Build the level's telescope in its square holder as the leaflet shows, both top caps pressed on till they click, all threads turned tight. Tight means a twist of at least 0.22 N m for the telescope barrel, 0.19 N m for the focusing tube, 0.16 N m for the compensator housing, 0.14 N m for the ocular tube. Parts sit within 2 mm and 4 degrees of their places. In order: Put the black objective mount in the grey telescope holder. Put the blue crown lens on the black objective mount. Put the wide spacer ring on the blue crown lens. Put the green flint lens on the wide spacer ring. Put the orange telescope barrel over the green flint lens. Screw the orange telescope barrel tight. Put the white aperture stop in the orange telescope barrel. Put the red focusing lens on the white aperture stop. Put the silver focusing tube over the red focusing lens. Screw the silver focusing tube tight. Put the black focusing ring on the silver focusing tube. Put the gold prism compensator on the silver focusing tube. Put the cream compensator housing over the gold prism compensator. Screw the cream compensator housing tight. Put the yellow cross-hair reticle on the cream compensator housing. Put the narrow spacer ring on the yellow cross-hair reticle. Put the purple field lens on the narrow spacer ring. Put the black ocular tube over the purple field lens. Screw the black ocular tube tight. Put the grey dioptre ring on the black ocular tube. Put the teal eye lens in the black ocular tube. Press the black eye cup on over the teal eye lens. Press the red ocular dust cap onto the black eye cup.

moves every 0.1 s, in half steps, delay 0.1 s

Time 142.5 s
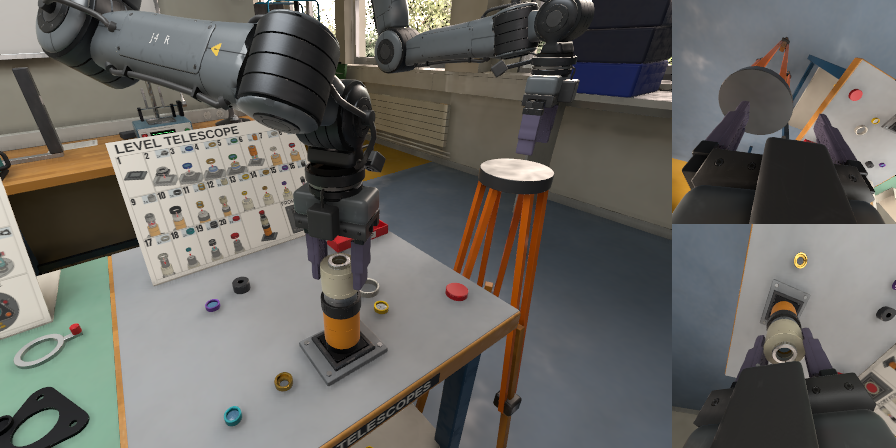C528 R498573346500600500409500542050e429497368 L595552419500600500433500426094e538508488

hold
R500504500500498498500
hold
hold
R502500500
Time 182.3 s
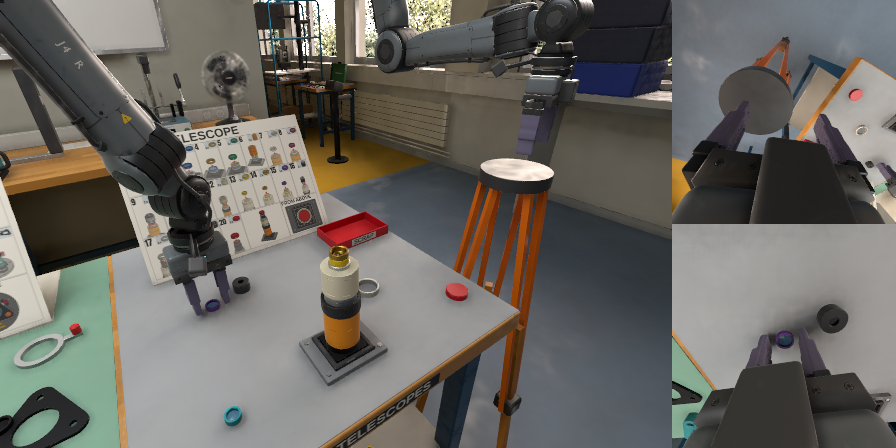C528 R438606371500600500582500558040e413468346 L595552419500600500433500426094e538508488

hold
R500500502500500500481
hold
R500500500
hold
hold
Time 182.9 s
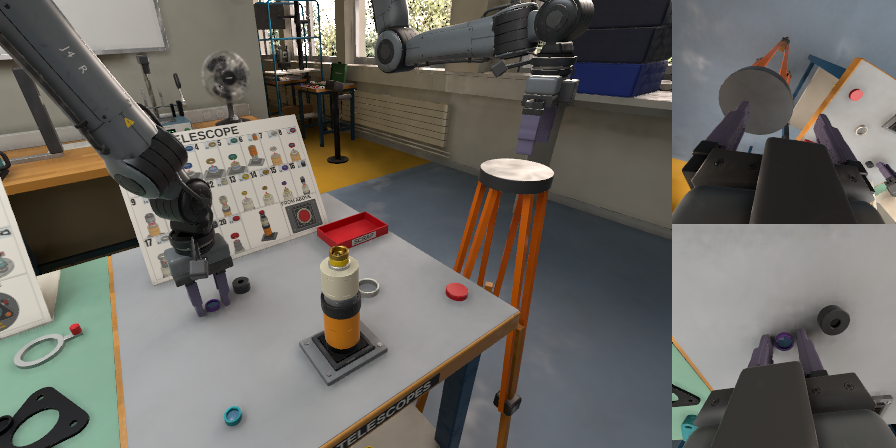C528 R438607371500600500582500558025e413469346 L595552419500600500433500426094e538508488

hold
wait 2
R500484500500498500500
R504466498500494500500
R519446491500482500500
R537432484500470500500
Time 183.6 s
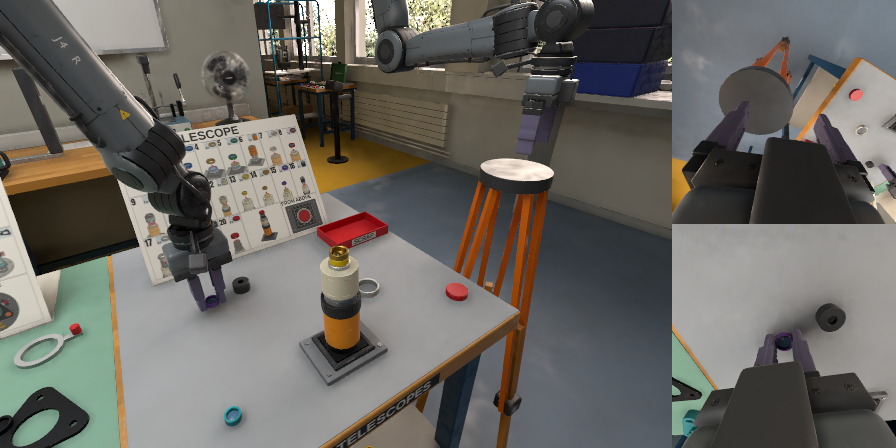C528 R439602371500600500579500561025e411464344 L595552419500600500433500426094e538508488

R556426475500462500500
R566428472500458500500
R574432469500456500500
R576436467500456502500e529472478
R578438467500456502500e540474476
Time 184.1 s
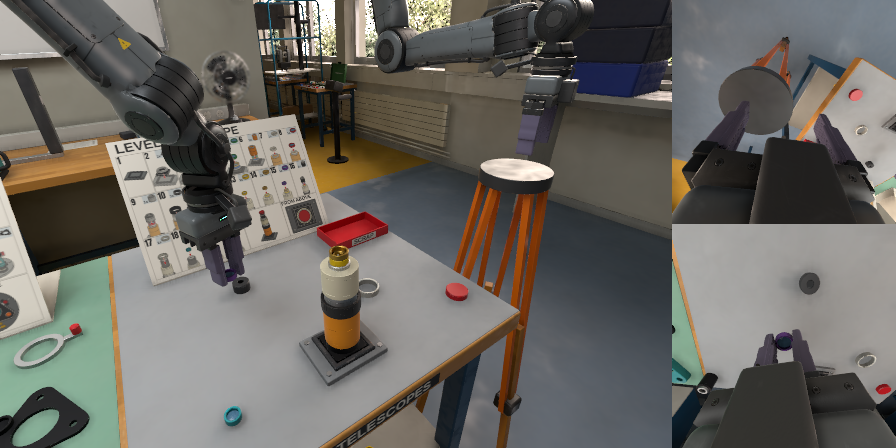C528 R456582364501600500551500586025e413453338 L595552419500600500433500426094e538508488

R578438467500456500500e541474479
R576438467500456500500e541478483
R578438467500456502500
R578440469500458502500
R578440467500458500500
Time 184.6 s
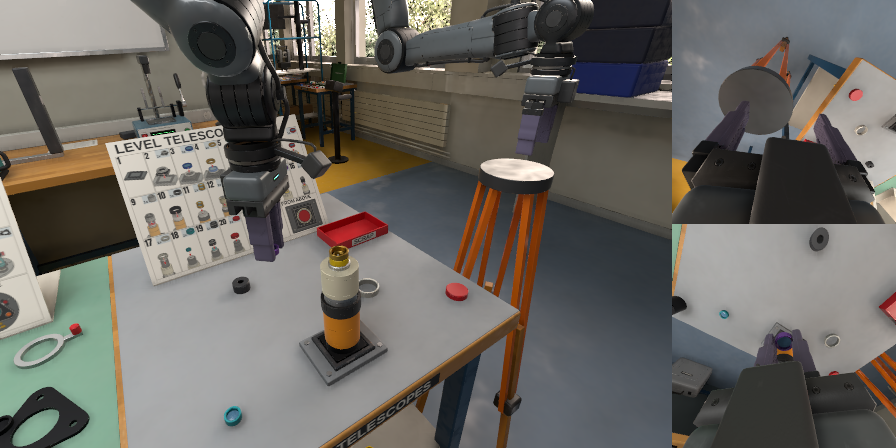C528 R477565355500600500511500599025e425447333 L595552419500600500433500426094e538508488

R576446467500460500500
R572454469500462500500
R560474476500470500500
R545492481500478500500
R525508490500486500500
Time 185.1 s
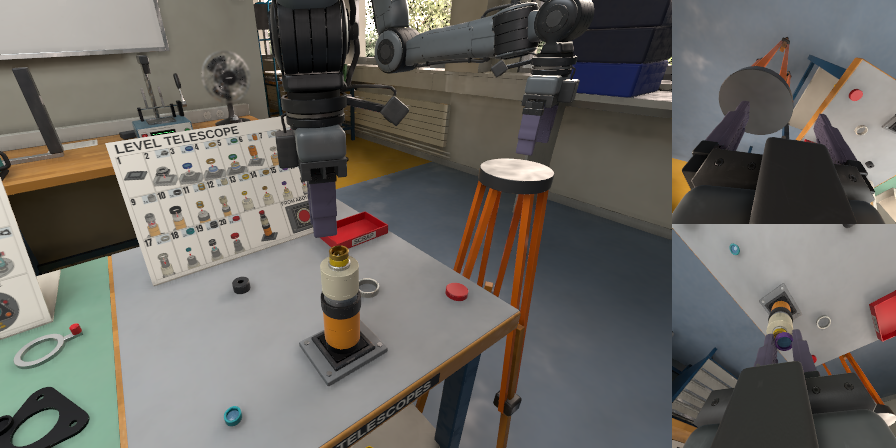C528 R496554347500600500478500598025e437443331 L595552419500600500433500426094e538508488

R510516497500492500500
R500514500
hold
hold
hold
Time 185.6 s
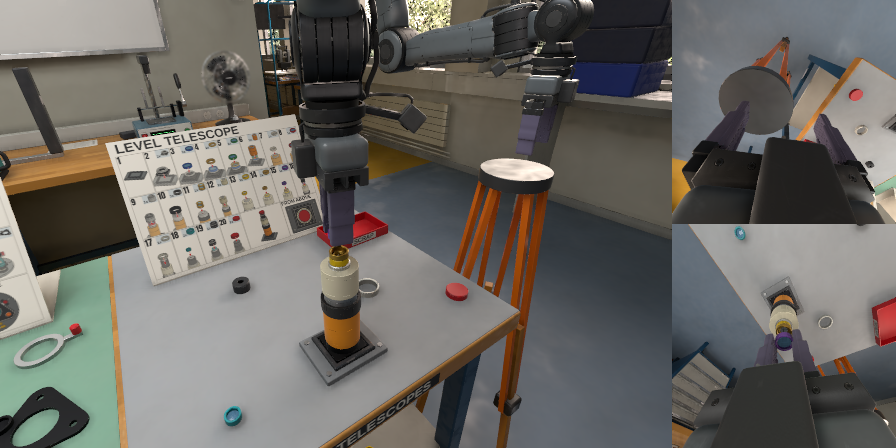C528 R498556346500600500473500596025e439444331 L595552419500600500433500426094e538508488

R500510500
R500520500e512504501
R500522502
R502516500
R500512500
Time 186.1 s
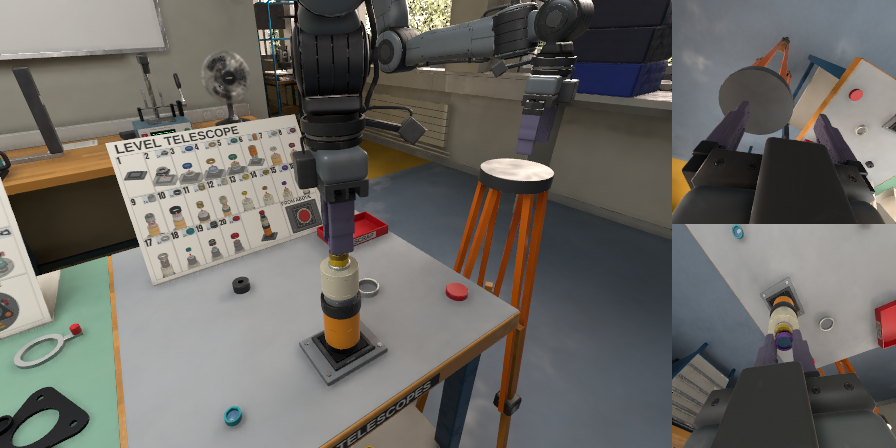C528 R498560346500600500473500596025e441446332 L595552419500600500433500426094e538508488

R500510500
hold
hold
hold
R500500500500500500511
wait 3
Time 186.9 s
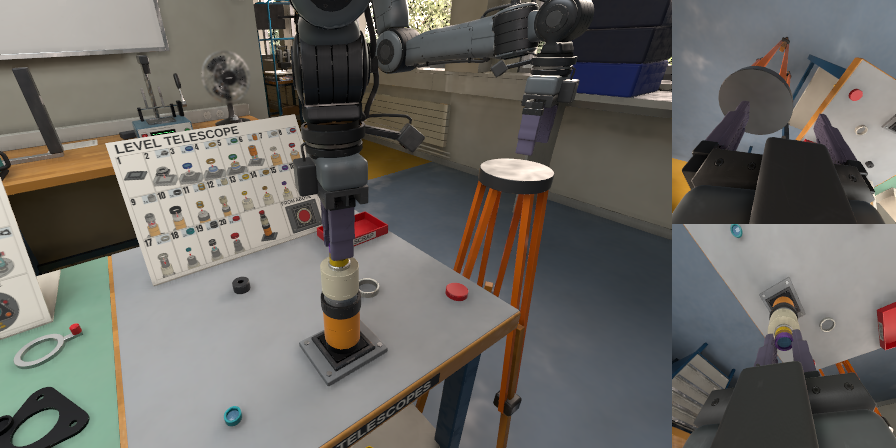C528 R498561346500600500473500596025e441446332 L595552419500600500433500426094e538508488

hold
hold
R500496500
R500480500
R496466496
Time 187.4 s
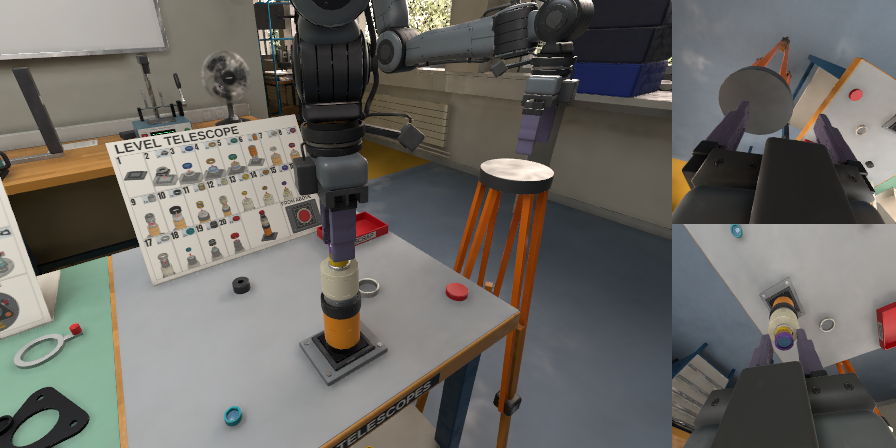C528 R498560346500600500473500596036e440445332 L595552419500600500433500426094e538508488

R483460483500496500503
R466470468500494500506
R447496451500492500500
R436524440500490502510
R432544436500488500500
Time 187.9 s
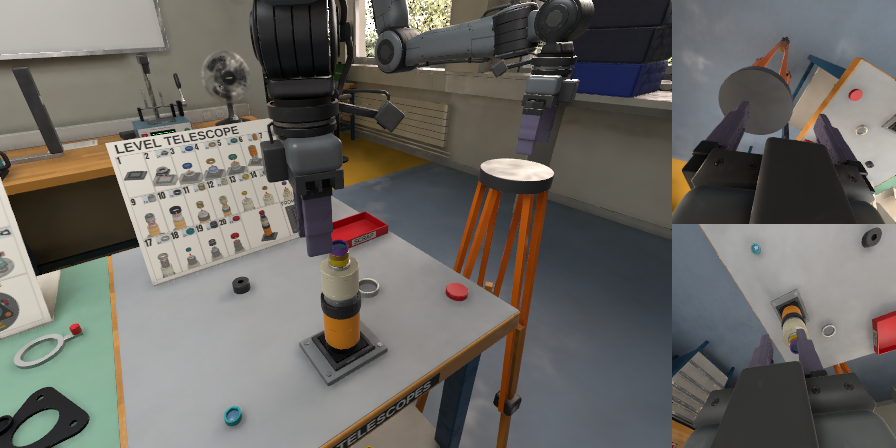C528 R489555337500600500468500595038e432441331 L595552419500600500433500426094e538508488

R434550436500488500504
R432554438500490500500
R434554438500490500500
R434554438500488500500e490512505
R434554436500488500500e500514504
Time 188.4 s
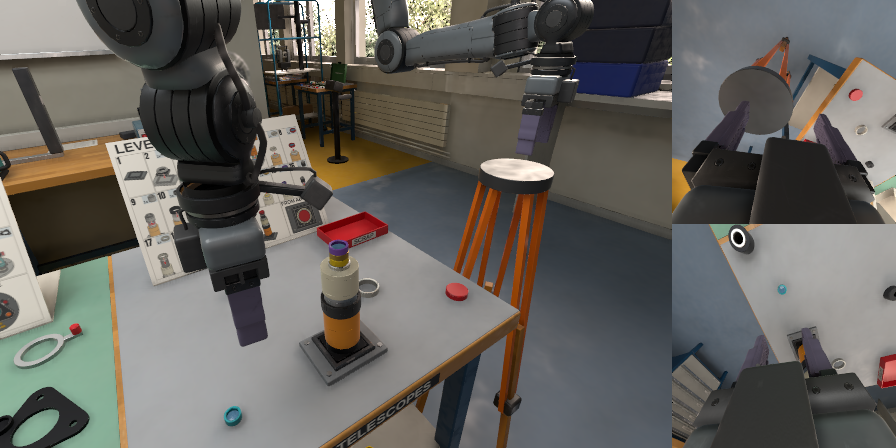C528 R469571318499600501457499590049e423445333 L595552419500600500433500426094e538508488

R436554436498488498500e504520504
R434554438498490500503
R436554440500490500500
R441552444500490500500
R449544453498490500500
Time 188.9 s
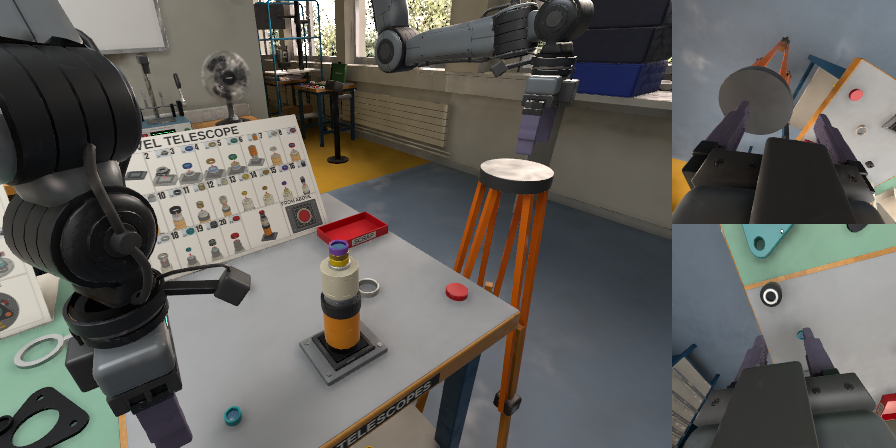C528 R453584303500600501448499586052e425451335 L595552419500600500433500426094e538508488

R462536464498492500500
R475526476
R489516489
R496508496
R498502498500500500500
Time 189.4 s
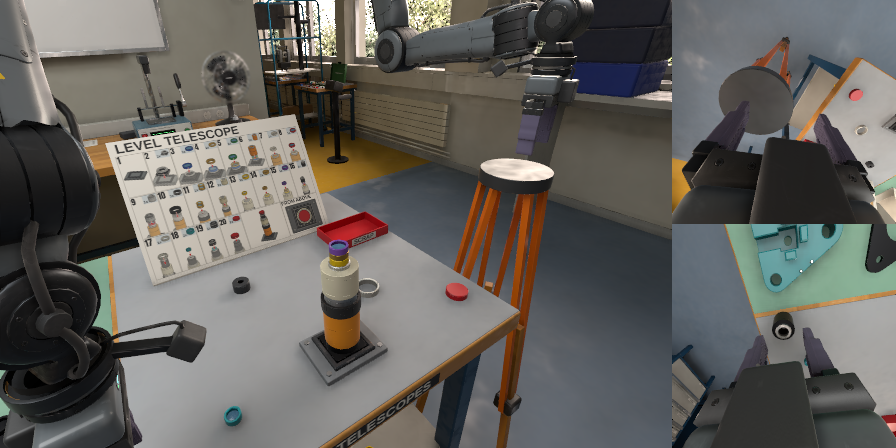C528 R446592296500600500444500583052e430460337 L595552419500600500433500426094e538508488

hold
hold
R500516500
R500534500
R502546500
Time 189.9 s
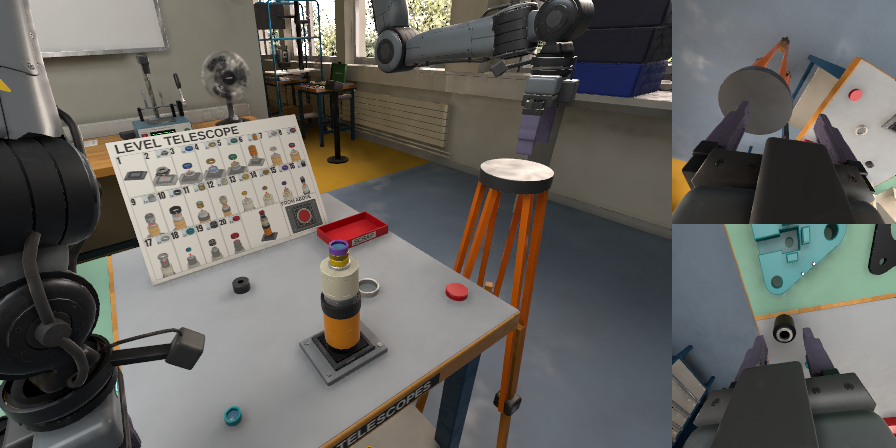C528 R445596295500600500444500583052e433464339 L595552419500600500433500426094e538508488

R500550498
R500540500
R500526502
hold
R500502498
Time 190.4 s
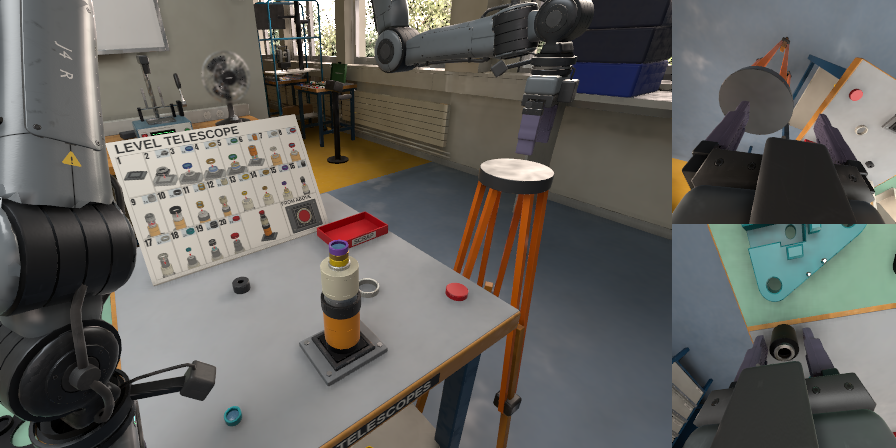C528 R445604295500600500444500583052e439475345 L595552419500600500433500426094e538508488

hold
R500500500500500500477
hold
hold
hold
hold
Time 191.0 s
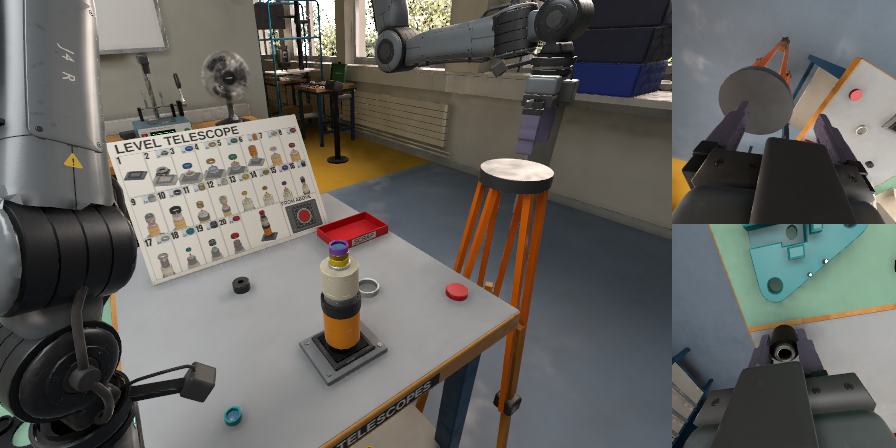C528 R445604295500600500444500583036e439475345 L595552419500600500433500426094e538508488

hold
R500500500500500500492
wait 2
R506488506
R513474513500496500500
R527454522500488500500
R540444537500482500500
R551436547500478500500
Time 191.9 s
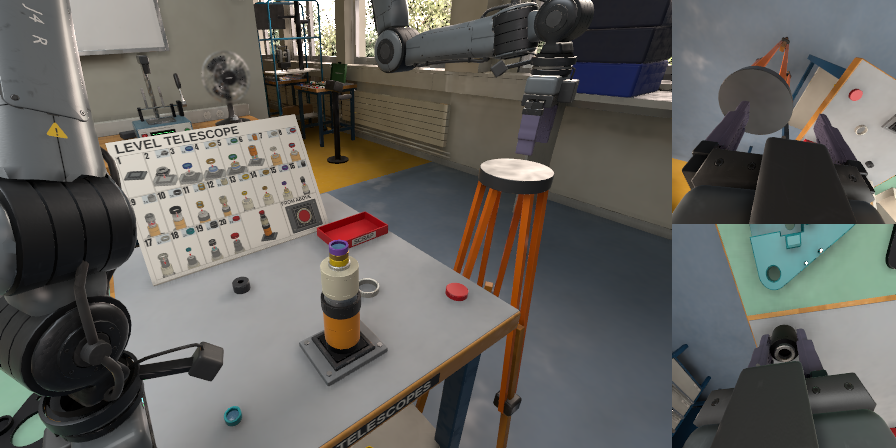C528 R450597299500600499439500580036e433462338 L595552419500600500433500426094e538508488

R555436554502474500500
R559434556502474500500
R559436556502474500500
R559436556502474500500
R559436556500474500500
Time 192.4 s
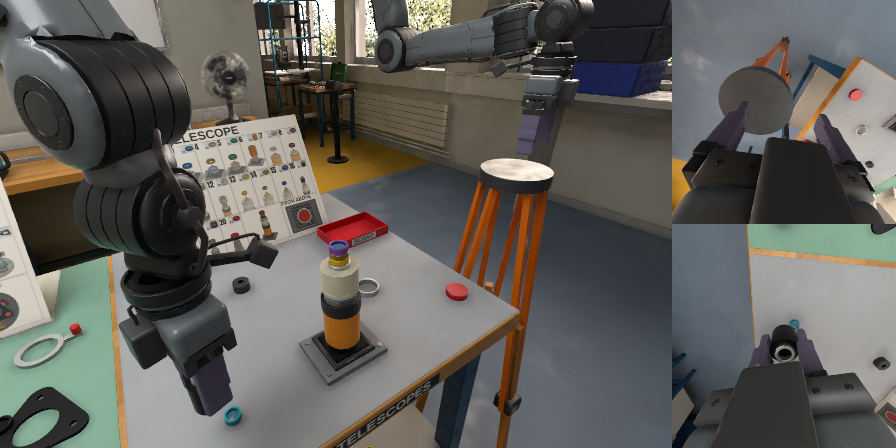C528 R465579314500600500422500563036e427446333 L595552419500600500433500426094e538508488

R559436556500474500500
R557436554502474500500
R559436554502474500500
R559436556500474502500
R559438556500476502500e531470492
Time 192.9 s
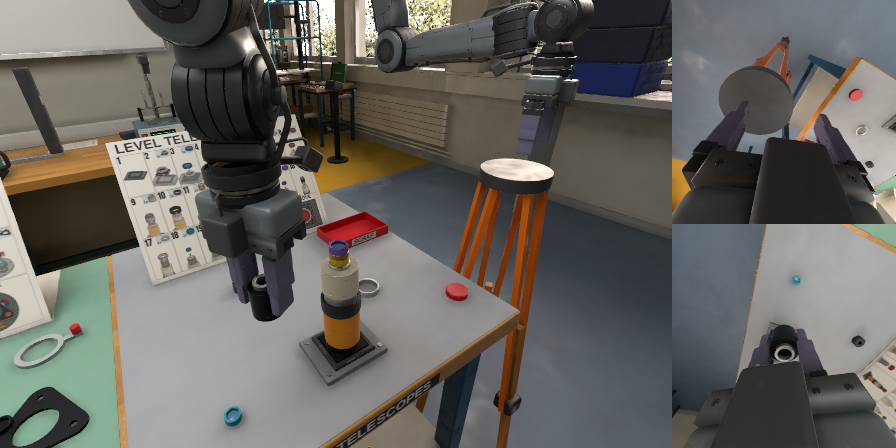C528 R479563327500600500410501544036e428439331 L595552419500600500433500426094e538508488

R559440556500476500500e539470492
R555450552502476500500e540478495
R549462547502480502500
R540486537500484500500
R528510526500488500500
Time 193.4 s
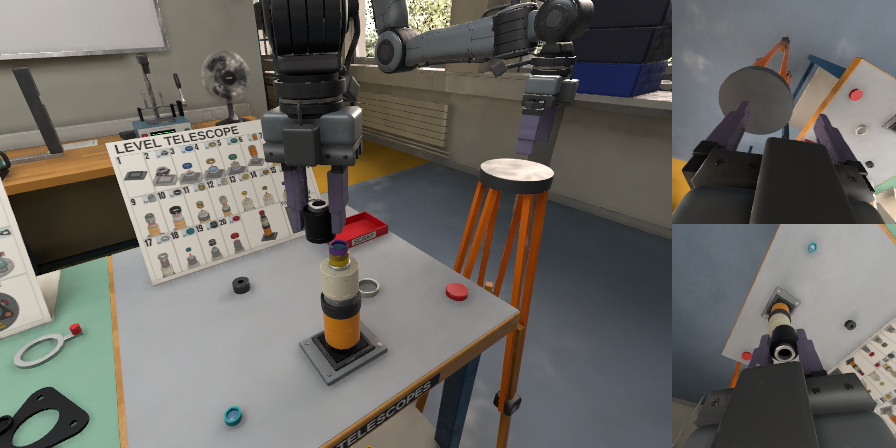C528 R496548343500600500402500521036e440433330 L595552419500600500433500426094e538508488

R513520515500492500500
R504518504
R500512500
R500504500
hold
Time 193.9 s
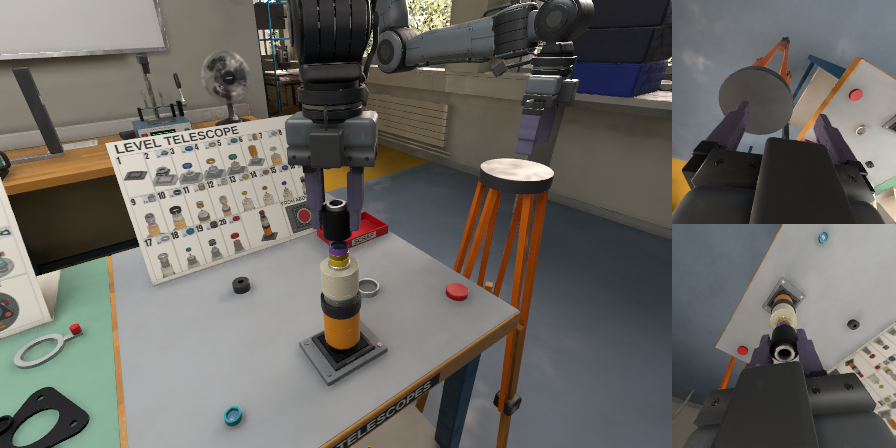C528 R498552346500600499401500517036e443435330 L595552419500600500433500426094e538508488

hold
R500512500
R500522500
R498524500
R500522500
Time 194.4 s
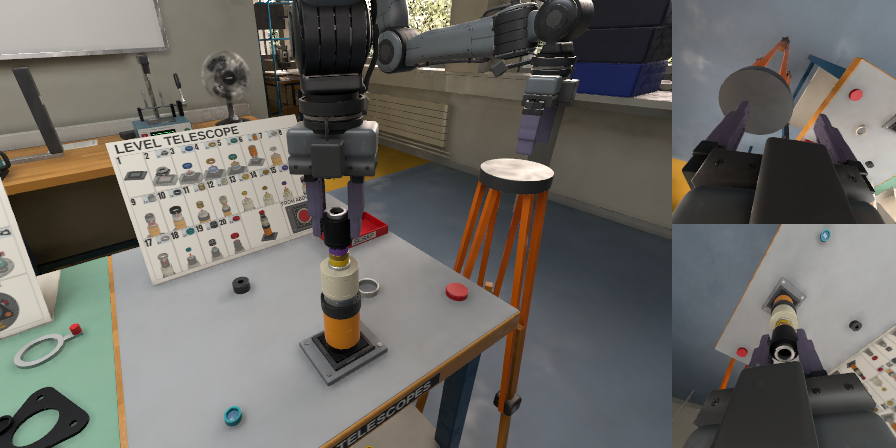C528 R498556346500600499401500517036e444437330 L595552419500600500433500426094e538508488

R500520500
R500518500
R500520500
R500520500
R500516498
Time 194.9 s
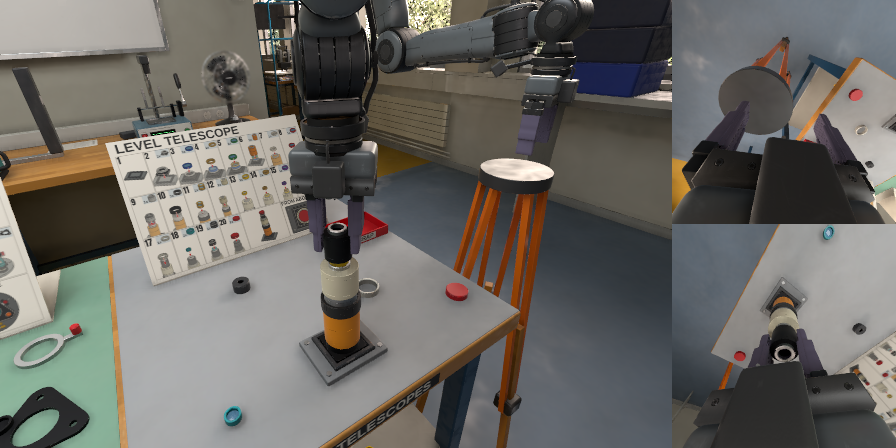C528 R498561346500600499401500517036e446440331 L595552419500600500433500426094e538508488

R500514500
R500508500
hold
hold
R500502500500516500490
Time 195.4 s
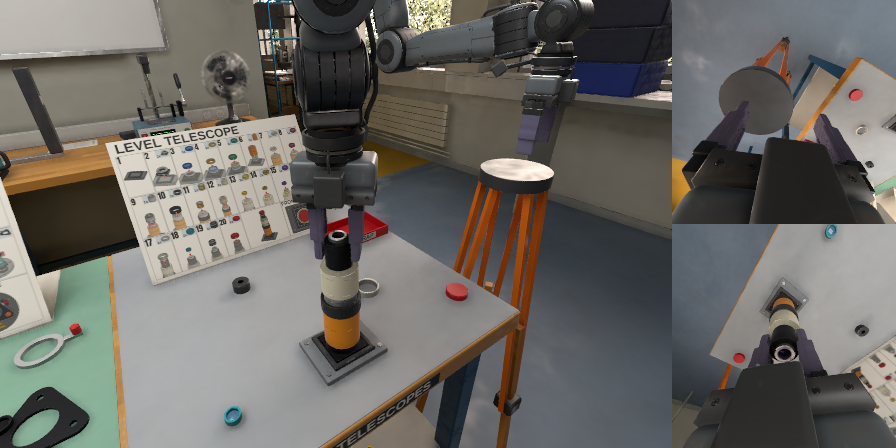C528 R498563346500600500401500517036e447441331 L595552419500600500433500426094e538508488

R500502500500536500500
R500502500500566500500
R500504500500592500500
R500502500500604498500
R500502500498606498500e486516503
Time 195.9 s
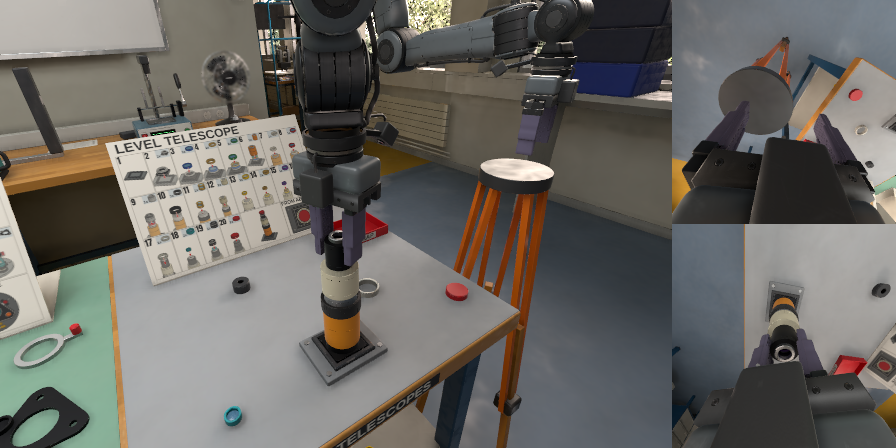C528 R498563346499600500426500567036e445444331 L595552419500600500433500426094e538508488

R500502500498606500500
R500502498500606500500
R500502498500606498500
R500502498498604498500
R500502498498604500500
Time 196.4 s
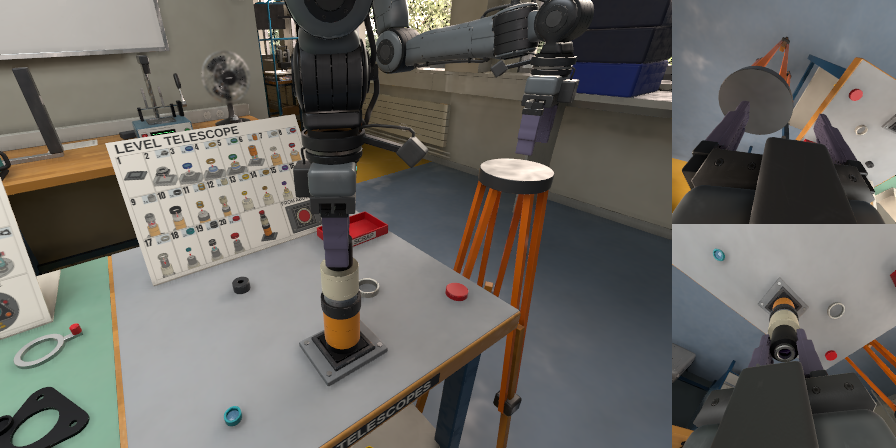C528 R498563346500600500525500597036e439450333 L595552419500600500433500426094e538508488

R500502498498606500500e492512503
R500502498498606500500
R500502496498606500500
R500502496498606500500
R498502496498606500500
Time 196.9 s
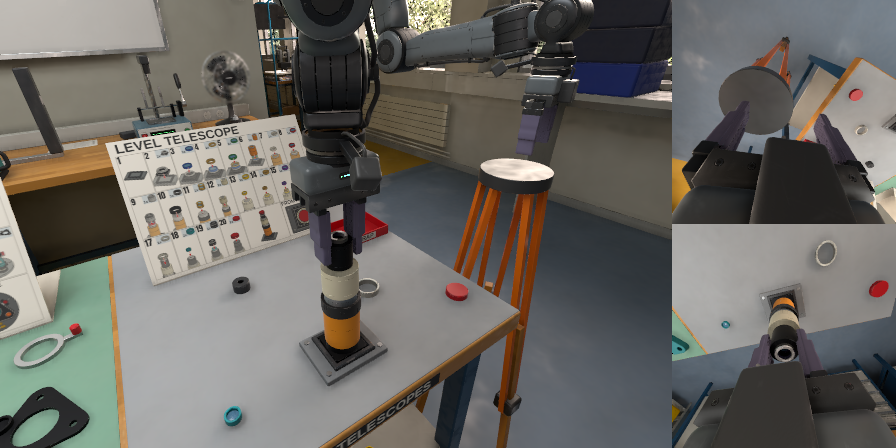C528 R498563346500600501595500532036e437454334 L595552419500600500433500426094e538508488

R498502498498606500500
R498502498498606500500e494512506
R498502496498604502500
R498502496498604502500
R498502498498606500500
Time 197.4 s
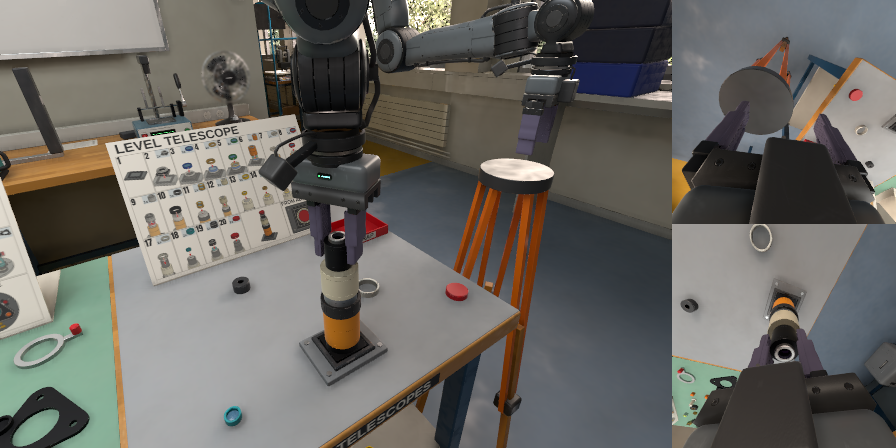C528 R498563346500600500584500446036e435457335 L595552419500600500433500426094e538508488

R498502498498606500500
R498502498500604500500e496512506
R498502498500604500500
R498502498498606500500
R498502498498606502500
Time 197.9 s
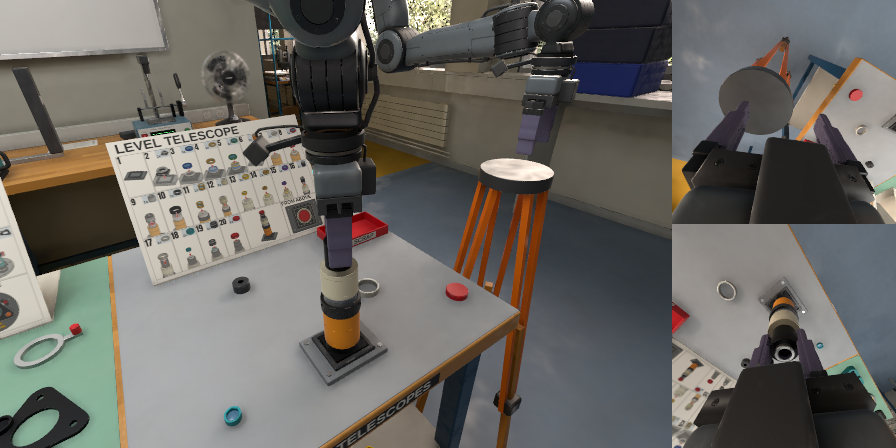C528 R498563346500600500500500400036e432461337 L595552419500600500433500426094e538508488

R498502498500604502500
R498502498498604500500e496512506
R498502500498604500500
R498502498500604500500
R498502498500606500500
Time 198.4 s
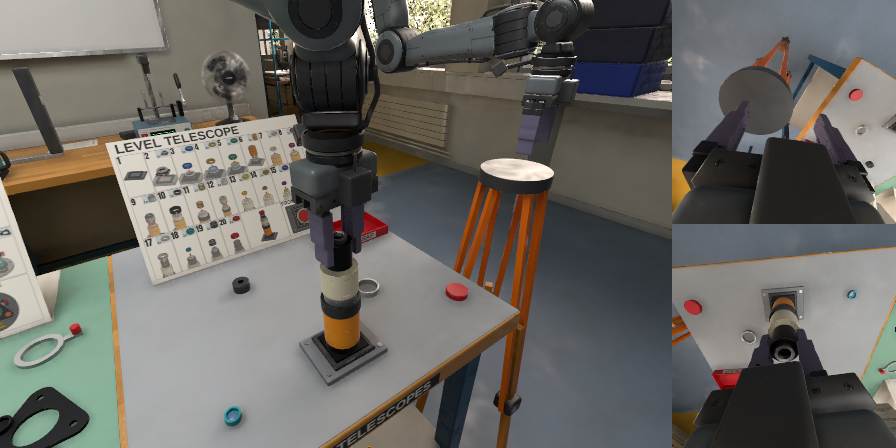C528 R498563346500600500416500445036e431465339 L595552419500600500433500426094e538508488

R498502500498598500500e498510506
R500502500498560502500
hold
hold
R498502500498500500500
